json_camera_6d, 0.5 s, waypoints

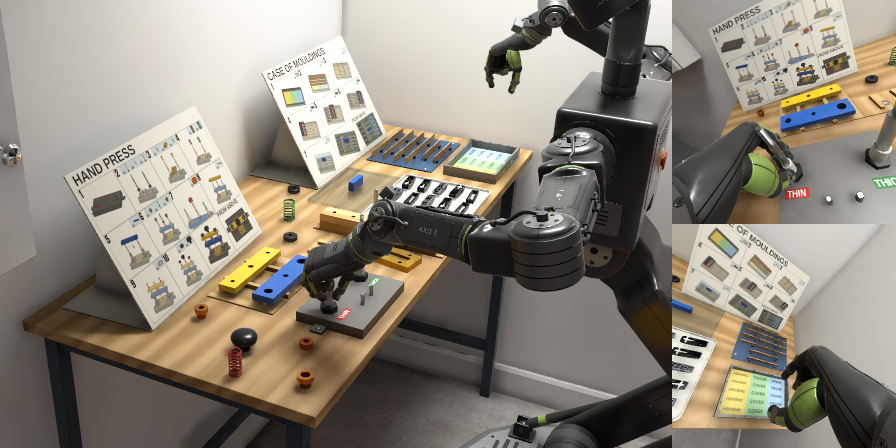R 396 -332 2089, -3 91 42, -69 -32 65, 27, tips 15 18 125, 15 75 126, 7 44 74, -10 40 66, -21 39 60. L -12 120 1527, -1 75 66, 98 13 -14, 9, tips 15 -35 124, 23 -60 125, 6 -57 125, -10 -43 56, -22 -42 51. Base. Camera 828, 2 -90 -43
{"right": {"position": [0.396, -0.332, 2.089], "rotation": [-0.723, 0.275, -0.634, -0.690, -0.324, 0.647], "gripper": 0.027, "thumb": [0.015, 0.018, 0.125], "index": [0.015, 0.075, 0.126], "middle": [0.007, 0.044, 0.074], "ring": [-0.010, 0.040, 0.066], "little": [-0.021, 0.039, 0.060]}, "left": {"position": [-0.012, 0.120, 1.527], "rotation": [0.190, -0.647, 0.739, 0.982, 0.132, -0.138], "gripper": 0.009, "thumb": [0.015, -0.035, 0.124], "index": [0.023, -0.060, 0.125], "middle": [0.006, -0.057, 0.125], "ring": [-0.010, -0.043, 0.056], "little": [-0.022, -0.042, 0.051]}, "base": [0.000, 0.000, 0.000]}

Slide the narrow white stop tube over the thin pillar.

{"right": {"position": [0.396, -0.333, 2.089], "rotation": [-0.723, 0.275, -0.634, -0.690, -0.324, 0.647], "gripper": 0.027, "thumb": [0.016, 0.018, 0.125], "index": [0.015, 0.076, 0.126], "middle": [0.006, 0.044, 0.074], "ring": [-0.010, 0.040, 0.065], "little": [-0.021, 0.039, 0.059]}, "left": {"position": [-0.013, 0.125, 1.529], "rotation": [0.189, -0.639, 0.746, 0.982, 0.127, -0.140], "gripper": 0.000, "thumb": [0.015, -0.043, 0.122], "index": [0.023, -0.057, 0.124], "middle": [0.005, -0.056, 0.124], "ring": [-0.010, -0.044, 0.056], "little": [-0.022, -0.042, 0.051]}, "base": [0.000, 0.000, 0.000]}
